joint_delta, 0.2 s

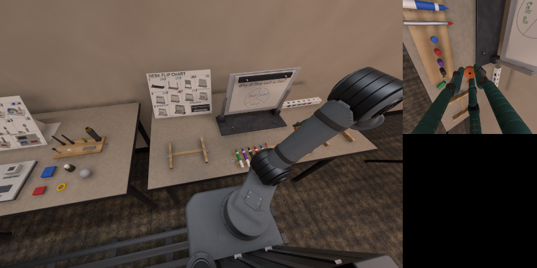R joints 46 32 17 117 34 49 -74, 391 -444 163, 53 -10 -84, 68 65 35, 29. Torso joints 688. Base. Camera 13 156 734, 60 -11 -79, -17 -98 0

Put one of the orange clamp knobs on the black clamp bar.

R504509488530625538347471
